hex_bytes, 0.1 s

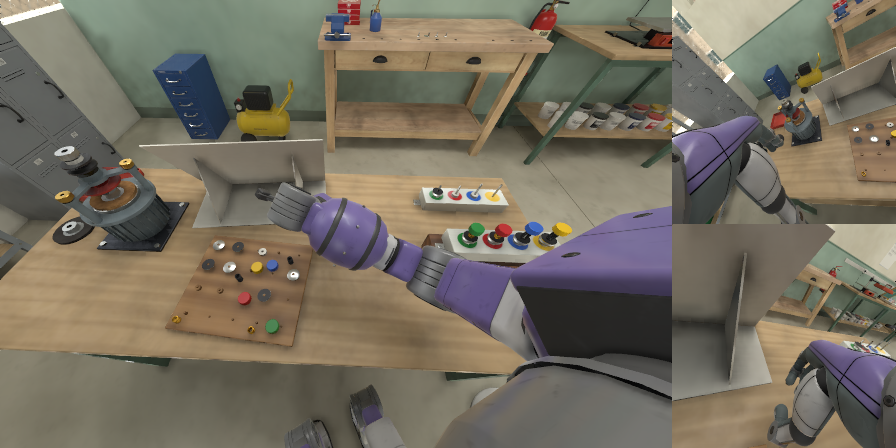R -54 488 373, -14 99 10, 60 0 80, 17, tips 17 24 107, 17 70 108, 6 43 74, -10 40 66. L -455 137 8, 0 100 0, 41 0 -91, 96, tips 15 12 123, 21 -106 124, 4 -106 125, -12 -107 122. Base. Head -24 53. Camera 566, 0 80 60, 100 0 0

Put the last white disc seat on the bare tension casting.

8937048357F67FE833D1D800800800800800800800800800800800800800800800800800800000800800800800800800800800800800800800800800800800800
